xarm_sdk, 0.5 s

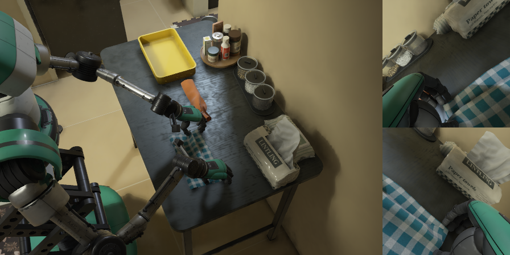R 565 -205 17, 4 -1 -100, 100 6 4, 43, tips 15 18 124, 21 78 126, 4 75 125, -13 78 123, -29 80 110. L 576 16 18, 4 1 -100, -100 3 -4, 37, tips 15 -22 124, 21 -75 126, 4 -73 126, -14 -75 123, -29 -76 110. Base. Camera 278 -775 1127, 21 58 -79, 93 -37 -2
right.set_servo_cartesian([565.0, -205.4, 17.0, 177.7, 0.7, 93.6])
right.set_gripper_position(384)
right.move_thumb(15.4, 18.4, 124.1)
right.move_index(21.1, 78.4, 125.6)
right.move_middle(4.4, 75.1, 125.4)
right.move_ring(-12.9, 78.4, 122.5)
right.move_little(-28.7, 80.0, 110.1)
left.set_servo_cartesian([576.2, 16.2, 17.5, -177.6, 0.4, -91.8])
left.set_gripper_position(326)
left.move_thumb(15.2, -22.1, 124.0)
left.move_index(21.0, -74.6, 125.8)
left.move_middle(3.9, -73.2, 126.2)
left.move_ring(-14.3, -74.9, 122.7)
left.move_little(-28.6, -76.4, 110.4)
base.move(0.0, 0.0, 0.0)

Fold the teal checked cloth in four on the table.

right.set_servo_cartesian([572.1, -205.5, 15.6, 177.8, 0.7, 93.6])
right.set_gripper_position(548)
right.move_thumb(15.3, 5.4, 124.0)
right.move_index(21.1, 81.6, 125.6)
right.move_middle(4.4, 81.9, 125.0)
right.move_ring(-12.9, 82.5, 122.1)
right.move_little(-28.3, 85.2, 108.7)
left.set_servo_cartesian([582.5, 15.0, 15.8, -177.6, 0.3, -91.8])
left.set_gripper_position(534)
left.move_thumb(15.2, -4.1, 123.0)
left.move_index(21.3, -78.8, 125.2)
left.move_middle(3.8, -79.4, 125.5)
left.move_ring(-12.4, -79.9, 121.7)
left.move_little(-27.6, -81.4, 109.4)
base.move(0.0, -0.1, 0.0)
